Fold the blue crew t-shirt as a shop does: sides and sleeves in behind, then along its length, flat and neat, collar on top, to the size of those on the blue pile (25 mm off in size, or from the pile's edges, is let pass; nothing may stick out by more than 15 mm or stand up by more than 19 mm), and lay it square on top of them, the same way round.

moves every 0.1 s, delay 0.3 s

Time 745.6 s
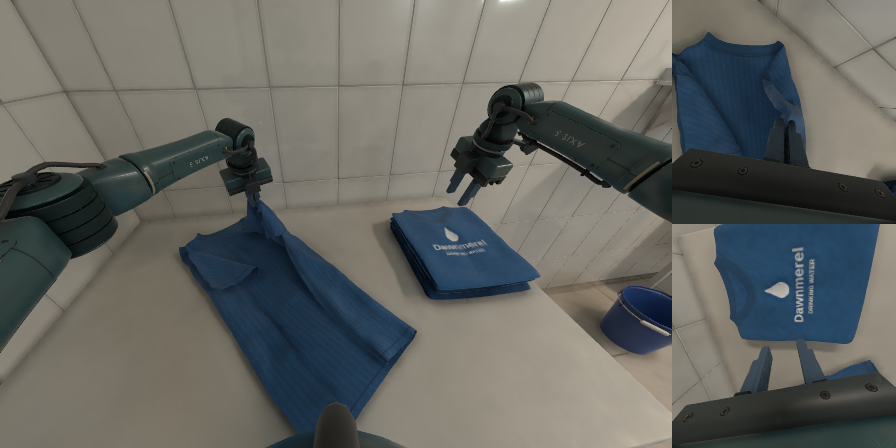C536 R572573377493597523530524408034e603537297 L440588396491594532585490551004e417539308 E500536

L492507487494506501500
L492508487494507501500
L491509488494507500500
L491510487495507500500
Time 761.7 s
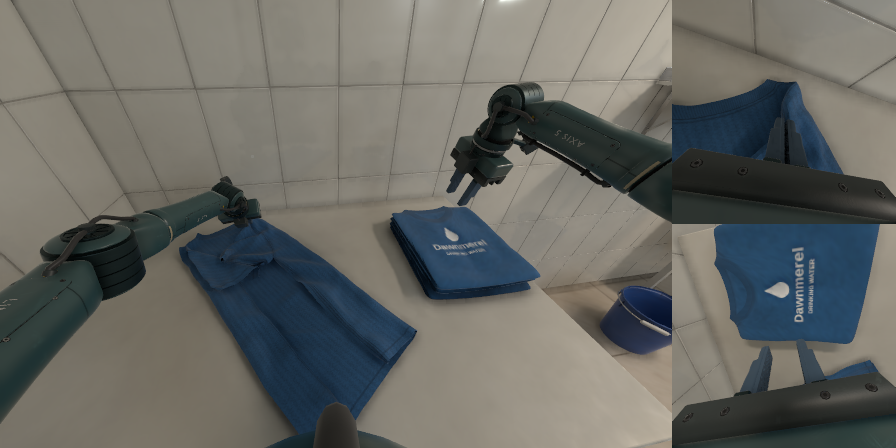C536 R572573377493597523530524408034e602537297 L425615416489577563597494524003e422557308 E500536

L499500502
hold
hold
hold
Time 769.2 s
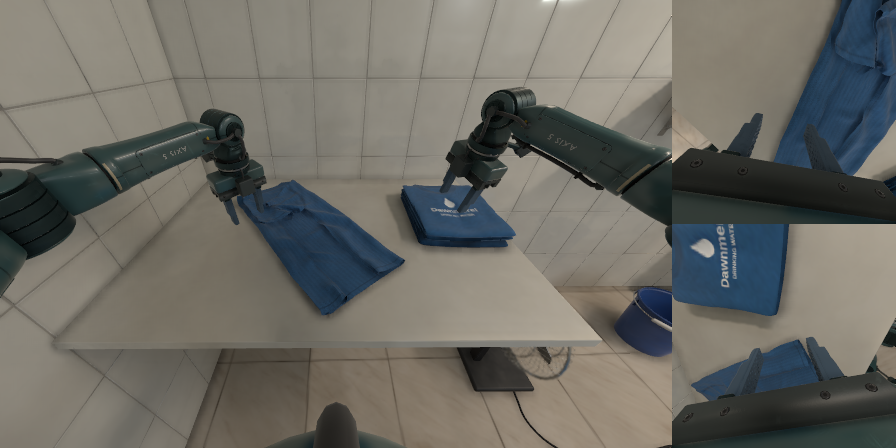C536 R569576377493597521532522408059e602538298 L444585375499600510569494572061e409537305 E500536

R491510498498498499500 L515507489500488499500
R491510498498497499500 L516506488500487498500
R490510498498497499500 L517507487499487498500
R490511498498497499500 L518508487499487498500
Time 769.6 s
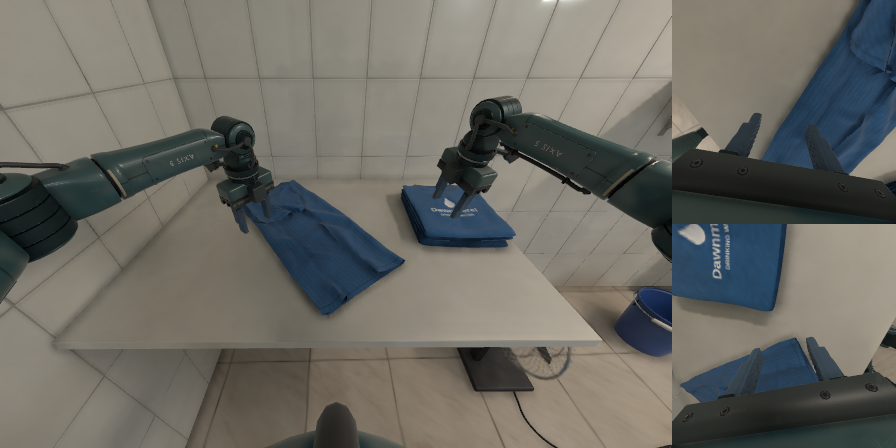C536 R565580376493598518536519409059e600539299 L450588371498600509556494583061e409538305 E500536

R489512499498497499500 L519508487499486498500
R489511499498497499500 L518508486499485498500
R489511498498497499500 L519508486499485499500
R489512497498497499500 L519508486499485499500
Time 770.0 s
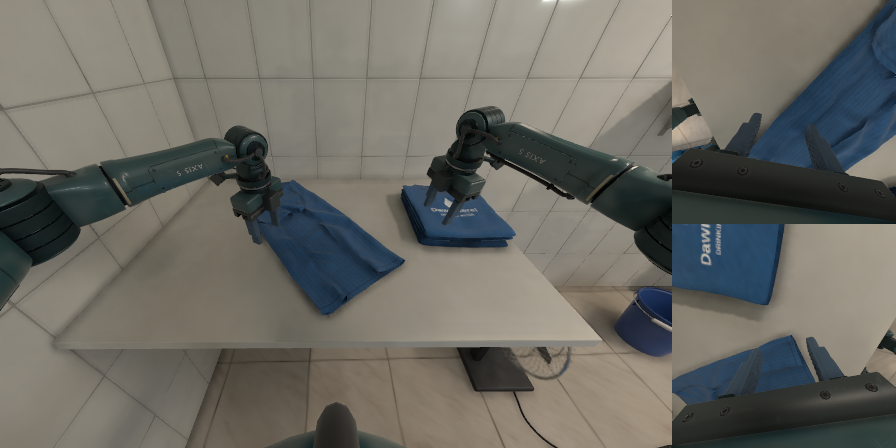C536 R561584375494599515540516410059e597541301 L458591365500600507537493593061e409540305 E500536

R489513498498497499500 L519508486499485498500
R489512498498497499500 L519508486499485498500
R488511498498497499500 L520508486499485498500
R488512498498497499500 L520508486499485498500
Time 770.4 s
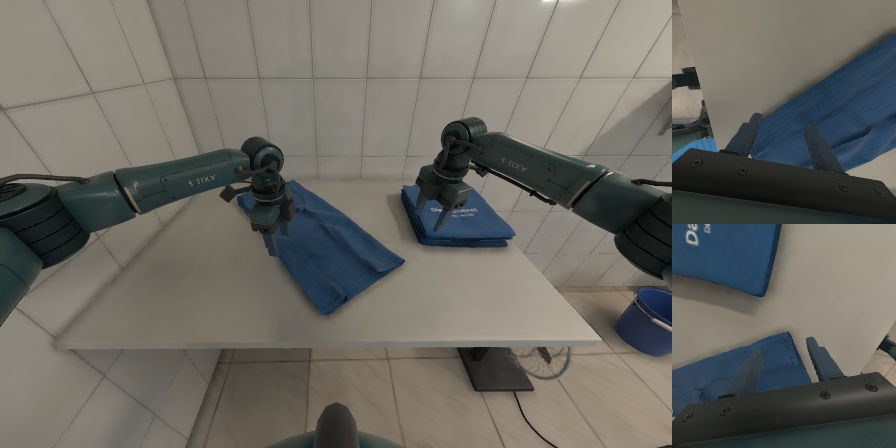C536 R556590374495599511545512411059e594543303 L466595359500600506515494599061e411542306 E500536

R489512498498497499500 L518508486499485498500
R489512498498497499500 L518508487499485498500
R490511498498497499500 L519508487499485498500
R490511498498497499500 L518508487499486499500
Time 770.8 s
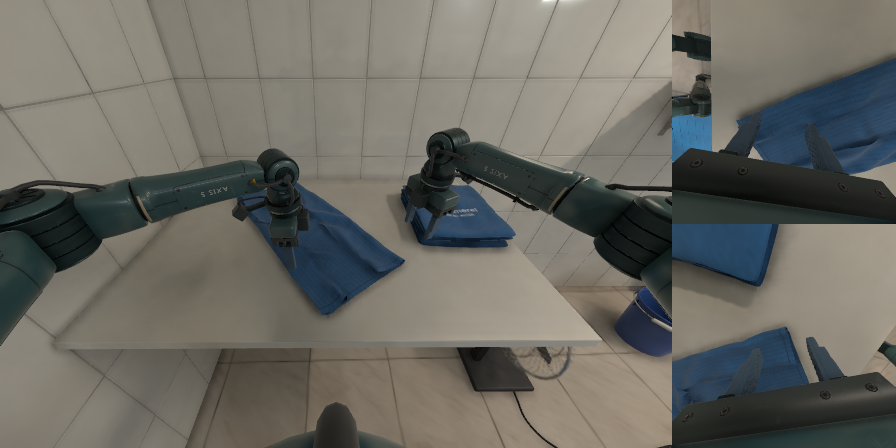C536 R551595373496600508549509413059e590545305 L475598353502600505492495600061e413544307 E500536

R490510498498497499500 L517507487499487499500
R490510498498497499500 L516507488499487498500
R491510498498497499500 L515507489499488498500
R492509499498498499500 L515506490499489499500
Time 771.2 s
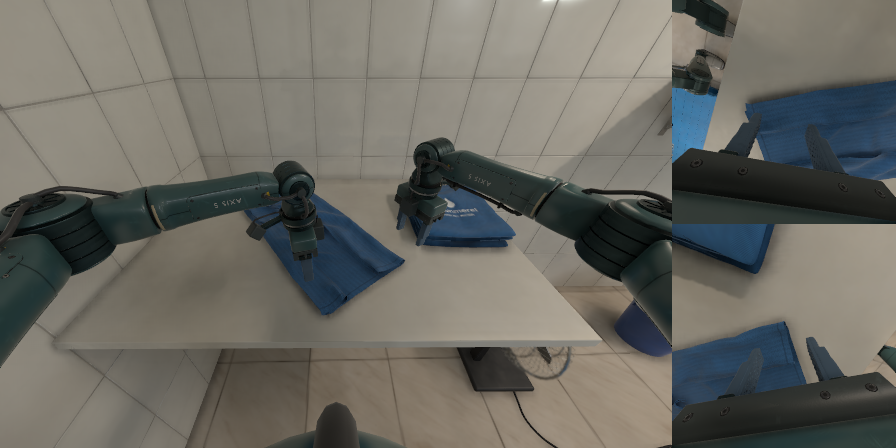C536 R546600373498600505553505415059e586547306 L483602347503600505470497595061e416546308 E500536

R492508499499498499500 L514505490499489499500
R492508499499498500500 L512505491500490499500
R493507499499498500500 L511505492500491499500
R494506499499498499500 L510504492499492499500
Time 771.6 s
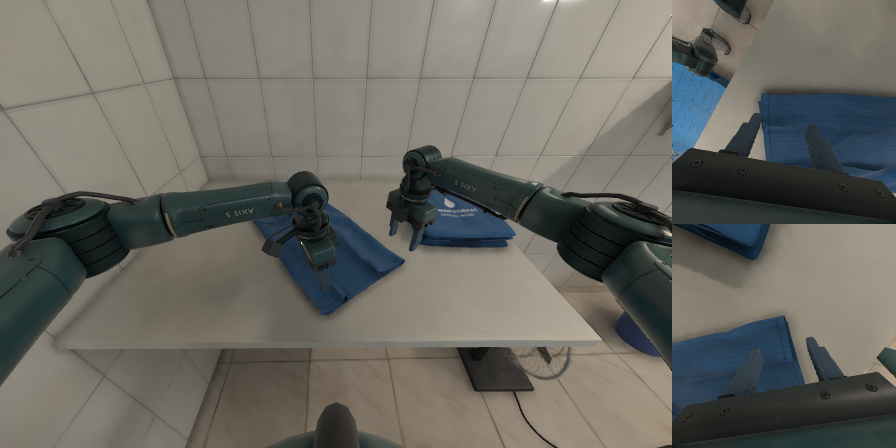C536 R543604372499600502556502417059e583548308 L490605343504600504454499589061e419548309 E500536

R495505499499499499500 L508504494499494499500
R496504499499499500500 L507503495500495499500
L504502497500497500500
hold
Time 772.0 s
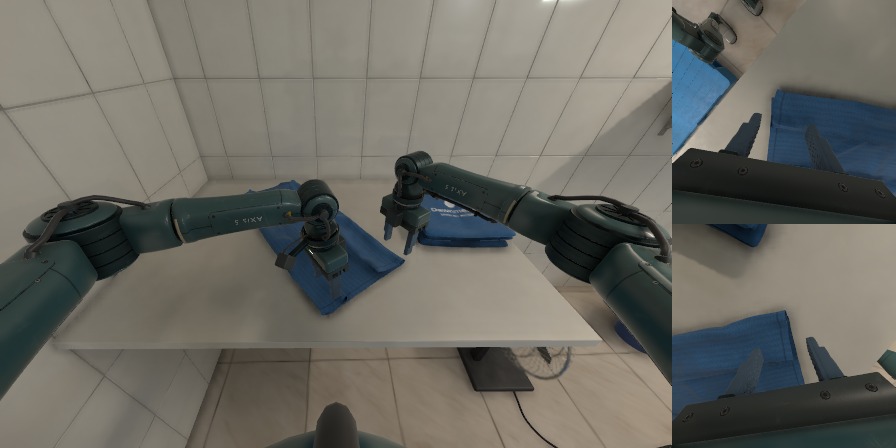C536 R540606372500600500558500419059e580549308 L494607340505600504443500582061e422549309 E500536

hold
R500500500
hold
R500502500 L500501500
R500505500 L501504500
R501508499 L501508500
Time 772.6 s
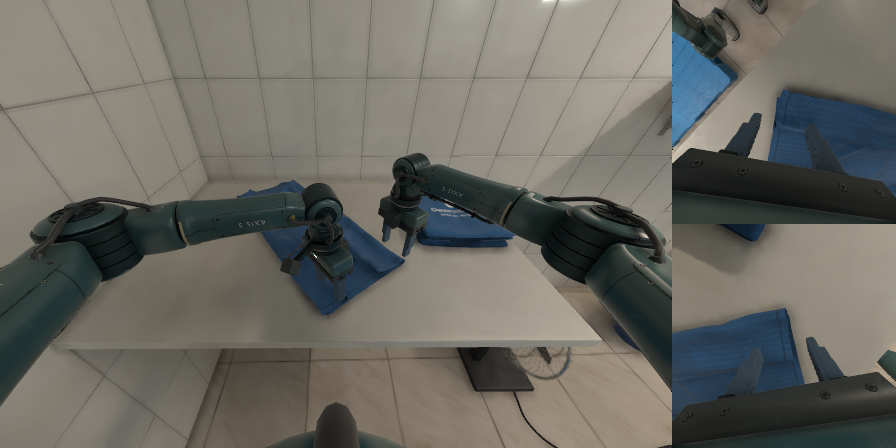C536 R539607371500600500559500419059e580550309 L495607339505600504441500581061e422550309 E500536

R501511499501500500500 L501510499501500501500
R501513499 L501512499
R500515499501500501500 L501514499501500501500
R500516499501500501500 L500515499
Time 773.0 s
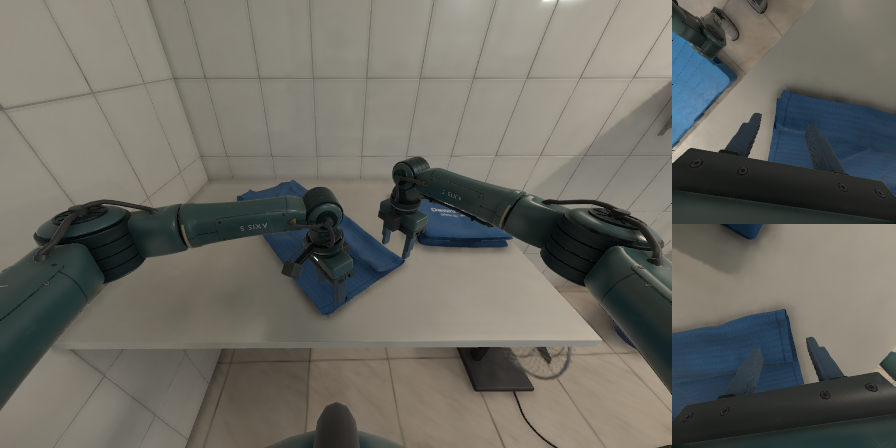C536 R540610371500600501559501419059e580551308 L495610339505600505441499581061e423551309 E500536

R501516499501500501500 L500514499501500501500
R501515499 L501513499
R501513499501500501500 L501513499
R501512499 L500512499501500501500
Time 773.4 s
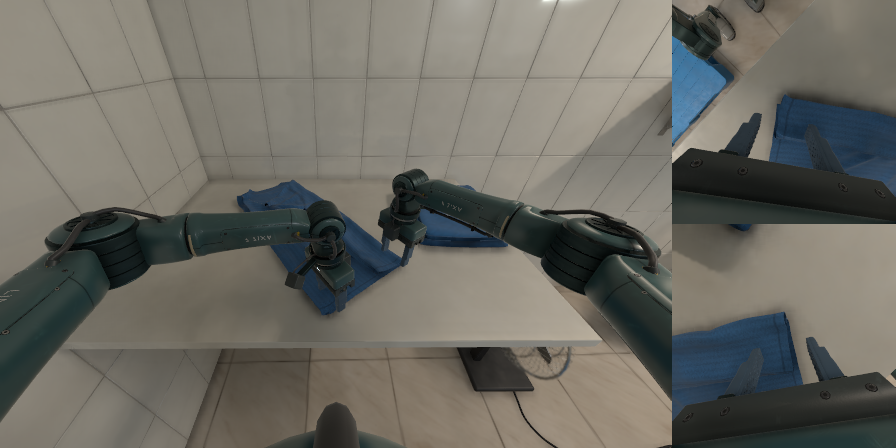C536 R540617371498600502559502419059e581555307 L495616339503600506441497581061e424554309 E500536

R501509500501500500500 L501509500
R500506500 L501505500
L500502500
hold
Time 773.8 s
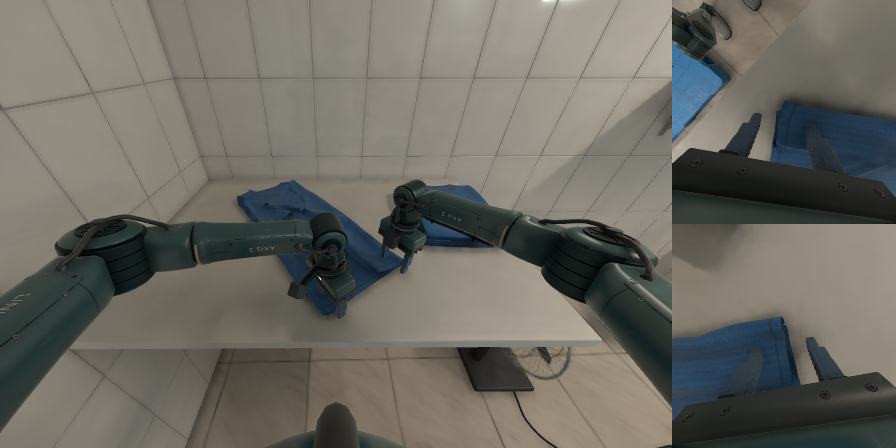C536 R540622370498600503559504419059e582557307 L496621338502600507441496581061e425556309 E500536

hold
R500500500 L500501500
R500502500 L500502500
R500503500 L500503500
R500503500 L500503500
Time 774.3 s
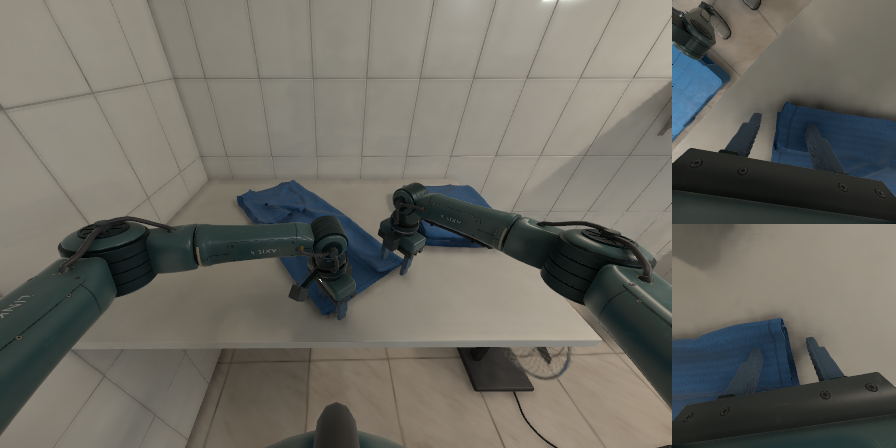C536 R540623370498600503559504419059e582558307 L496622338502600507441496581061e425557309 E500536

R500503500 L500502500
R500503500 L500502500
R500503500 L500503500
R500503500 L500503500
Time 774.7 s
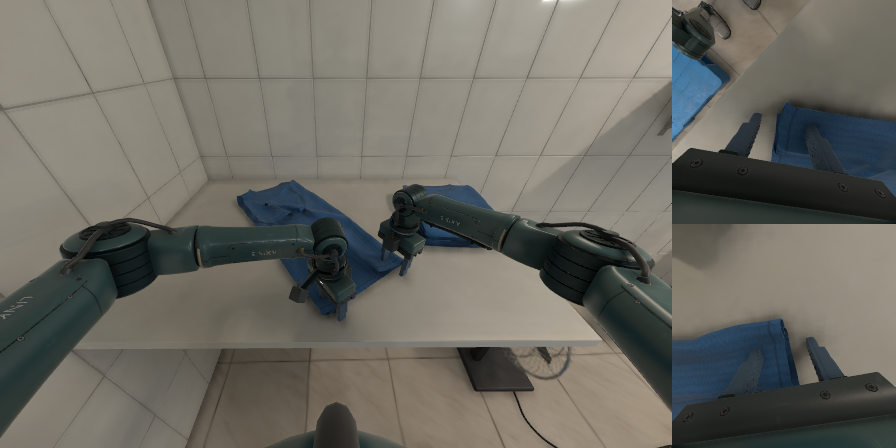C536 R540624370498600503559504419059e581558307 L496623338502600507441496581061e425557309 E500536

R500504500 L500503500
R500504500 L500503500
L500503501
hold
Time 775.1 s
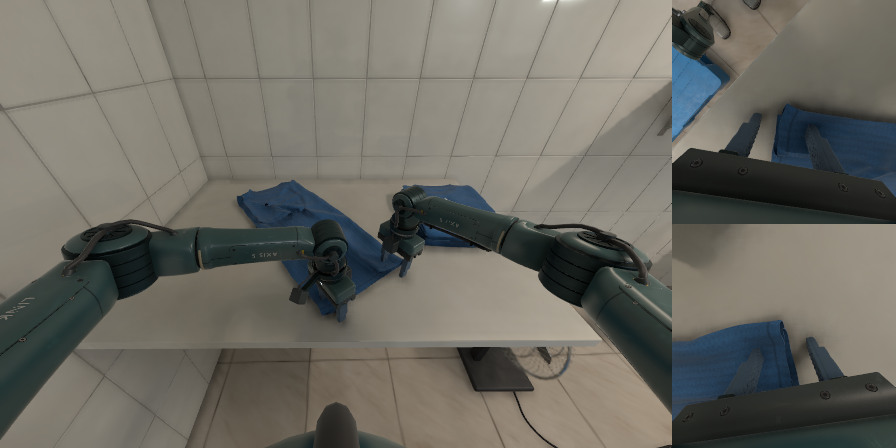C536 R540625371498600504559504419059e581559307 L496624338502600507441495581061e425558309 E500536

hold
hold
L500503500
hold
hold
L500503500499500500500
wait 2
R500504500499500500495 L500503500499500500495
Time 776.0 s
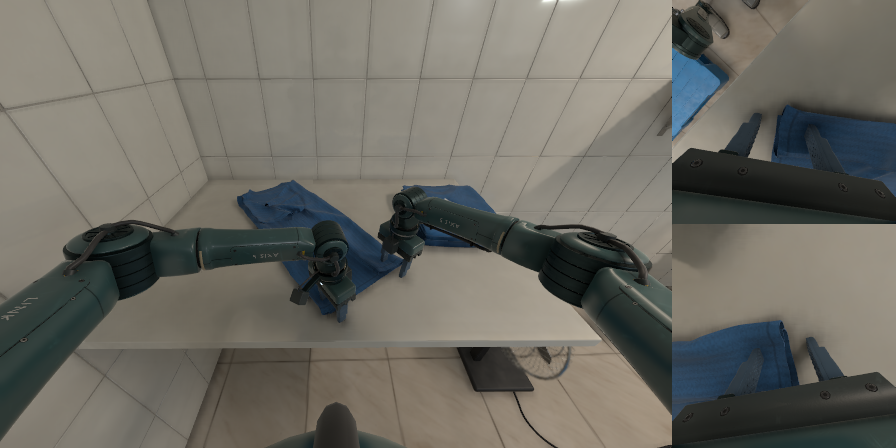C536 R540625371498600504559505419059e581559307 L496624339502600508441495581061e426558309 E500536

hold
R500503500499500499495
L500502500499500499496
R501504499
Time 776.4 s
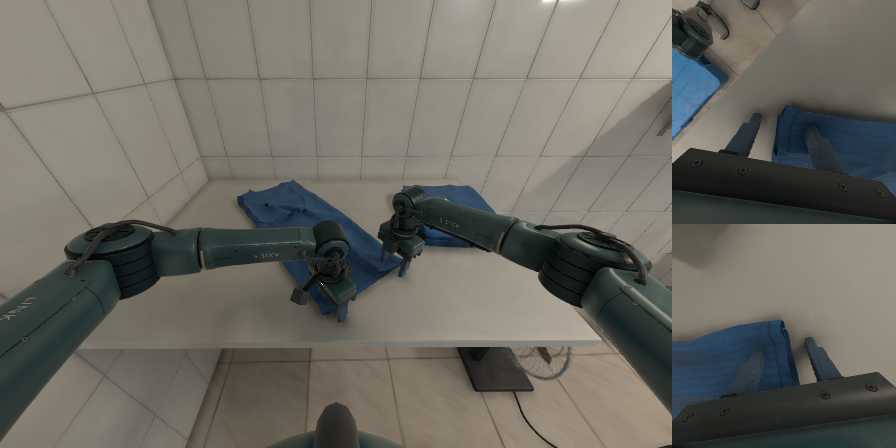C536 R540625371497600504559505419054e581559307 L496624339501600507441495581056e426558309 E500536

L500503499
R501504499499500500495 L500503499499500500495
hold
R502503499499500499496 L500503499499500500495
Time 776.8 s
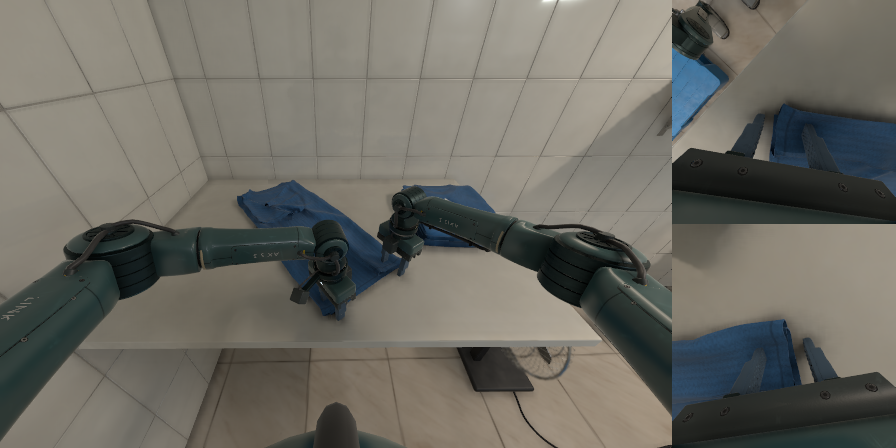C536 R540625371498600504559505419051e581559307 L496624339502600507441495581052e426558309 E500536

hold
R501504499
R501504499
R501504499499500500495 L500503499499500499495
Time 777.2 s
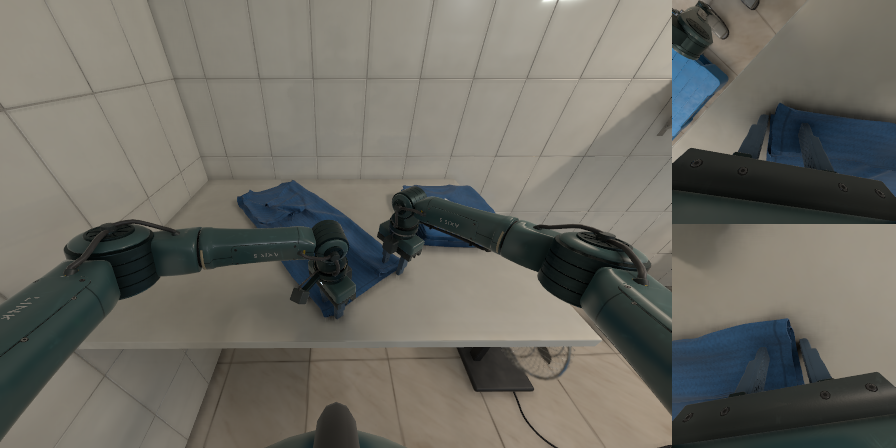C536 R540625371497600504559505419043e581559307 L496624339501600508441495581042e426558309 E500536

hold
R502504499499500499495 L500503499499500500496
hold
hold
hold
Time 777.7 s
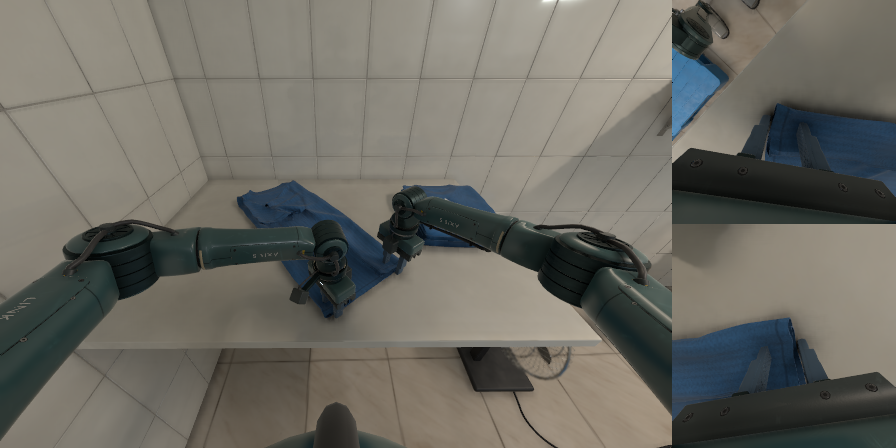C536 R540625371497600504559505419034e581559307 L496624339502600508441495581034e426558309 E500536

R501504499499500500495 L501504499499500499495
L501503499
R502504499499500499497 L500503499499500500496
hold
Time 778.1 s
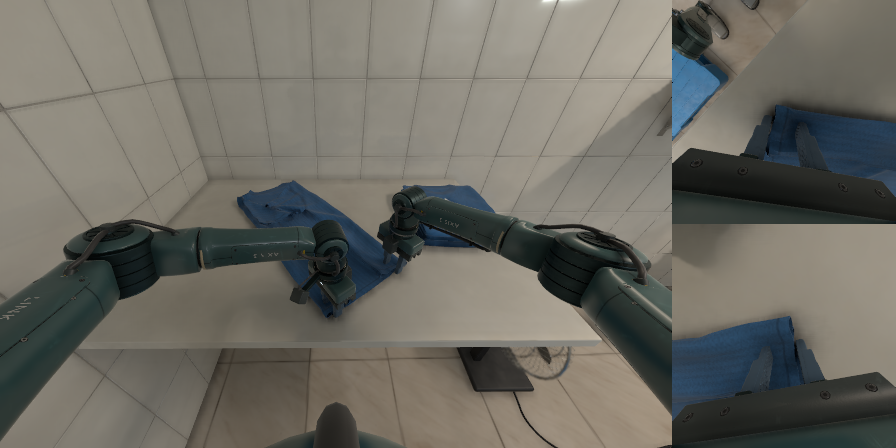C536 R540625371497600504559505419029e581559307 L496624339502600508441495581029e426558309 E500536

hold
hold
R501504499499500500495 L500503499499499500495
hold
R502504499499500499495 L500503499499500500497
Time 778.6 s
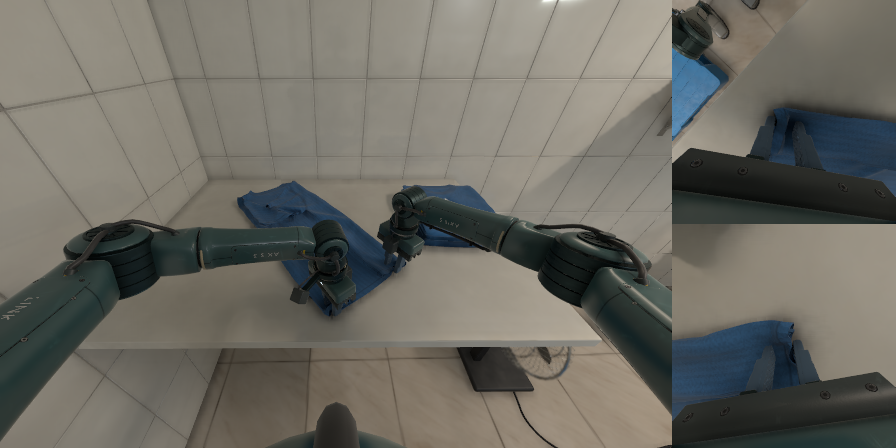C536 R540625371497600504559505420026e581559307 L496624339502600507441495581025e426558309 E500536

hold
hold
hold
R501504499499500500495 L500503499499500499495
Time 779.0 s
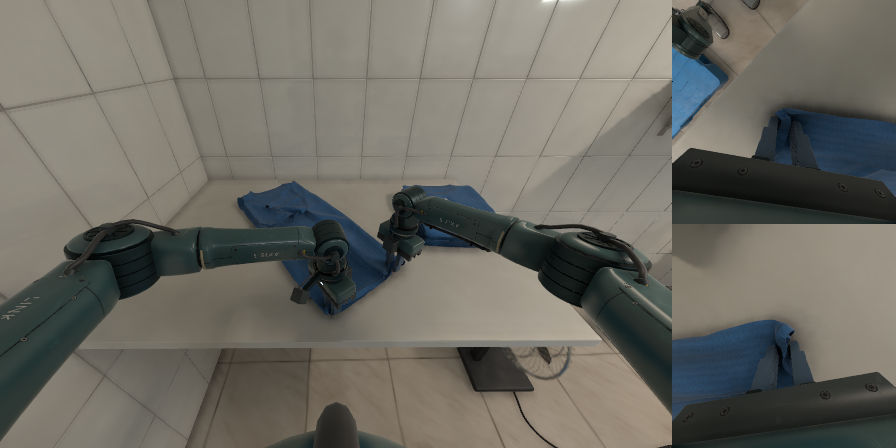C536 R540625371497600504559505420017e581559307 L496624339501600507441495580018e426558309 E500536

hold
R502504499499500499496 L500503499499500500496
hold
R501504499500500500497 L500504500500500500497
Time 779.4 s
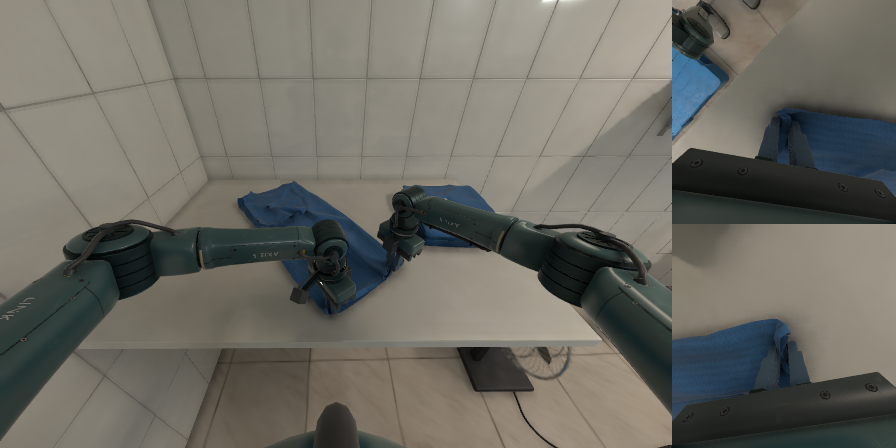C536 R540625371497600504559505420013e581559307 L496624339502600507441495581014e426558309 E500536

hold
L500503500499500500497
R501504500499500499500
R501504500499500499497 L499503500
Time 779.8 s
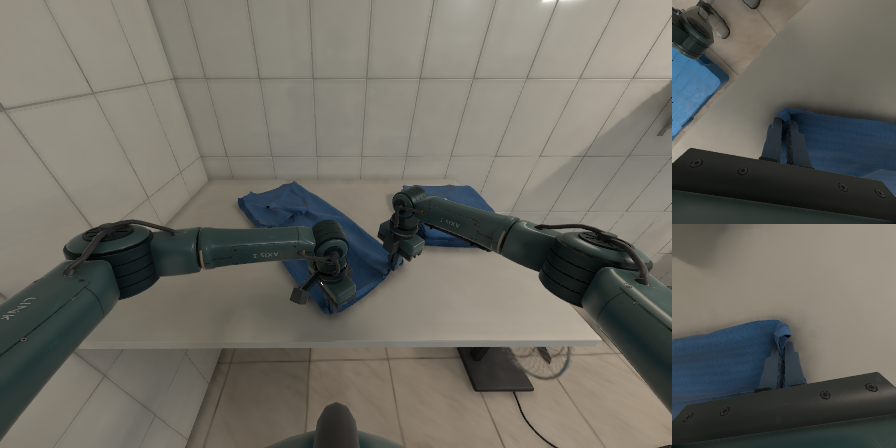C536 R540625371497600504559505420005e582559307 L496624339502600508441495581008e426558309 E500536

hold
hold
hold
hold
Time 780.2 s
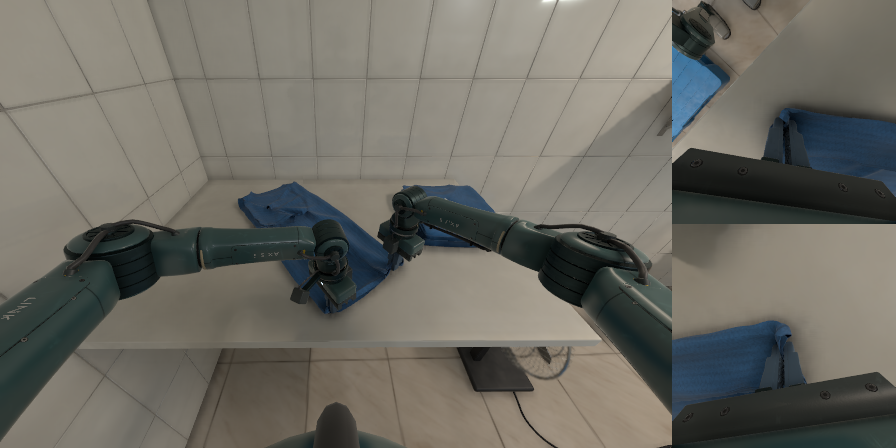C536 R540625371497600504559505420004e581559307 L496624338502600507441496581005e426558309 E500536

R501504500499500500505
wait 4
R501500500501501500500 L499500501501500501500
R501497499502501501500 L499496501502500501500
R502493499503500501500 L500493500503500502500
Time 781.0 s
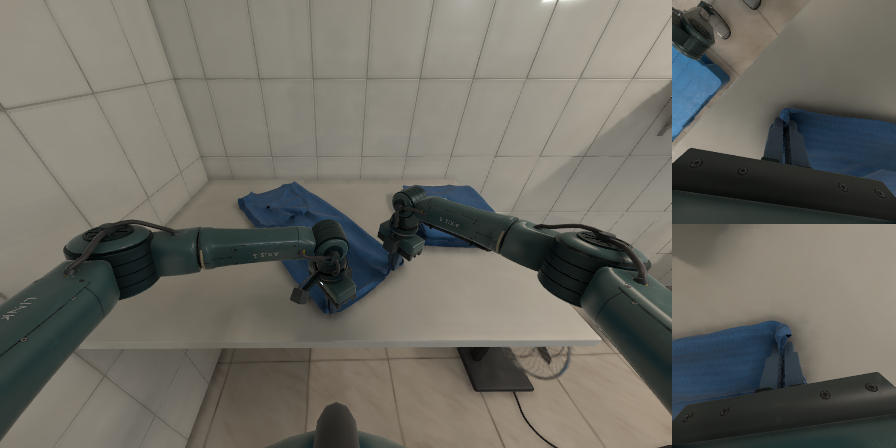C536 R540625371497600503559504420004e581559307 L496624338502600507441496581005e426558309 E500536

R502489499503500501500 L500490499503500502500
R502487499504501502500 L500488499503501502500
R501487498504501502500 L500487500504501502500
R501487498504501502500 L500487499504501502500
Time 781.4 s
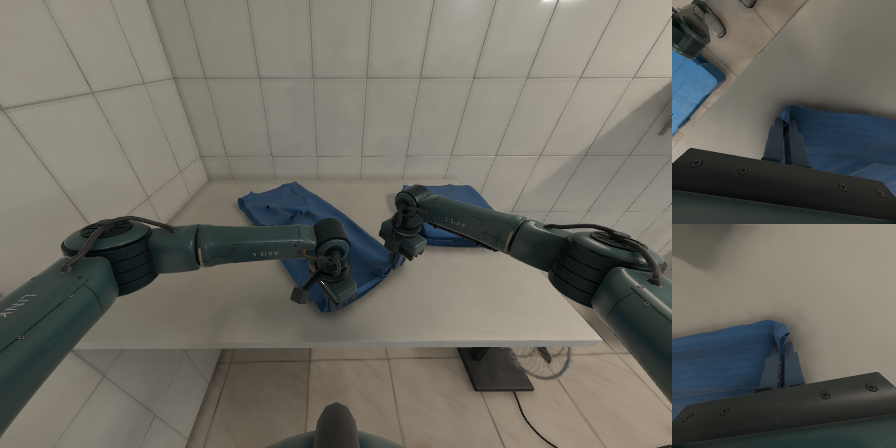C536 R540622370496600507559508419004e585557305 L496621338499599511441491581005e426556309 E500536

R501486497504501502500 L500487498504501502500
R501485497504501502500 L499486499504501502500
R501485496504501503500 L499486498504501502500
R501486495503502503500 L499486498504501502500
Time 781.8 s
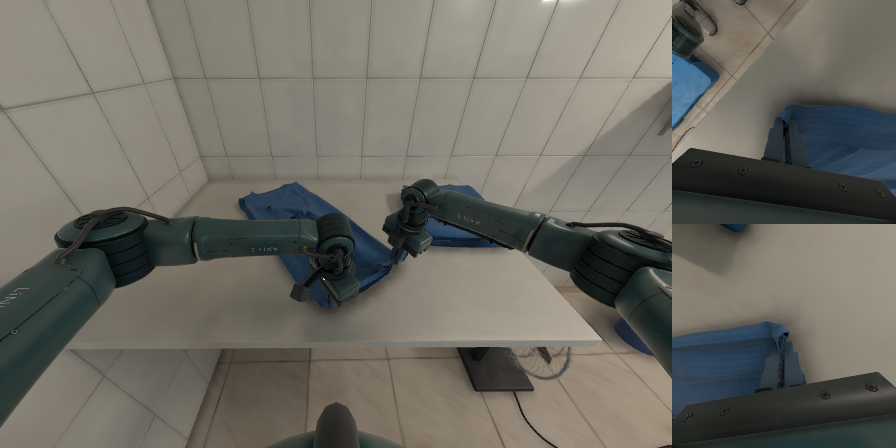C536 R541616369493599514557515419004e591555303 L496615338497599517443484581005e426552310 E500536

R501487495503502502500 L499487497504501502500
R501487494504501501500 L499488496503502502500
R501487494504501502500 L499488496503502502500
R501487493503502502500 L499488495503502501500
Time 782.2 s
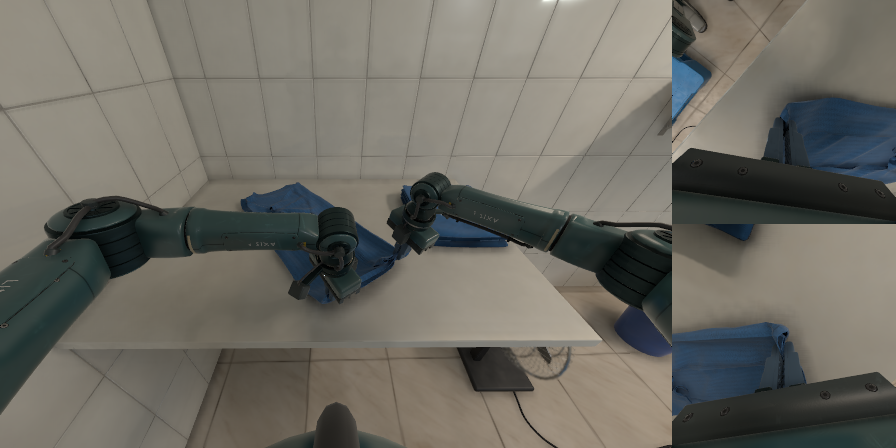C536 R541610367490598519554522419004e596553301 L496609337494597523445478580005e426548310 E500536

R501488493502502501500 L500489495503502501500
R501490493502502501500 L499490496503502501500
R501492493502501501500 L499491496503501501500
R501492494502501501500 L499492496502501501500
